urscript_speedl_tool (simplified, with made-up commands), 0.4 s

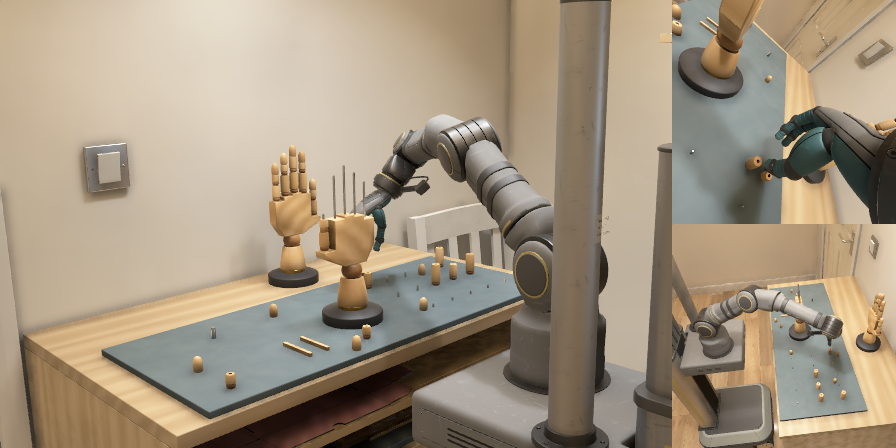R 49 375 1505, 0 100 0, -96 0 -28, 29, tips 13 18 104, 20 60 106, 6 60 105. Base. Camera 474, -1 21 98, 100 3 0

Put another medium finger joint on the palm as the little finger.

speedl(in_tool([-0.004, -0.003, 0.040, -0.02, 0.00, -0.07]), a=5)
rq_move(161)
set_thumb([0.000, 0.000, 0.000])
set_index([0.000, 0.000, 0.000])
set_middle([0.000, 0.000, 0.000])
set_base([0.000, 0.000, 0.000])
